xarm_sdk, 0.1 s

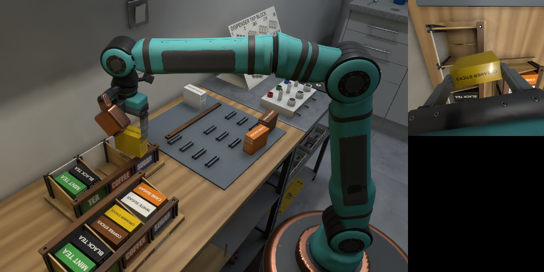R 657 408 191, 0 -1 -100, -97 -24 0, 91. Camera 20 881 780, 48 -62 -62, -77 -64 5
arm.set_servo_cartesian([657.2, 408.0, 191.0, 179.8, -0.3, -76.0])
arm.set_gripper_position(701)

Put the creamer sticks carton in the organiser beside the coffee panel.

arm.set_servo_cartesian([693.5, 450.5, 195.3, 180.1, -0.1, -85.5])
arm.set_gripper_position(687)
